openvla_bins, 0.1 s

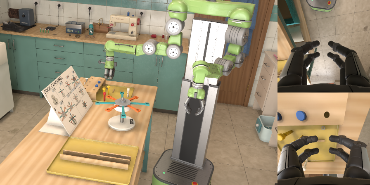R -224 -109 2199, -6 90 43, 14 -42 90, 26, tips 19 -21 130, 18 21 130, -18 21 131, -18 -21 130. L 307 105 1602, -6 90 43, 94 19 -27, 22, tips 18 19 147, 18 -19 147, -18 -19 146, -18 19 146. Base. Camera 1809, 7 -90 -43

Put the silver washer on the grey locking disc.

128 130 129 128 128 128 52 128 128 128 128 128 128 128 128 128 128 128 128 128 128 128 128 128 128 45 128 128 128 128 128 128 128 128 128 128 128 128 128 128 128
